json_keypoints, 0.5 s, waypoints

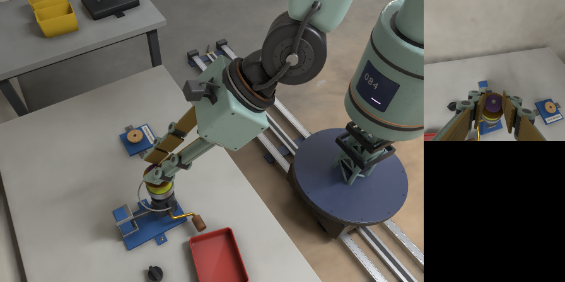R 845 65 1018, 61 -23 -75, -36 -93 0, 34. Camera 924 438 1582, -28 -53 -80, -88 47 0
{"arm": {"points": [771.1, 93.4, 1108.2, 854.3, 90.7, 1017.6, 835.1, 40.1, 1017.6]}}

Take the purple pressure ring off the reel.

{"arm": {"points": [771.5, 93.4, 1134.8, 852.8, 86.4, 1044.1, 837.0, 44.8, 1044.0]}}
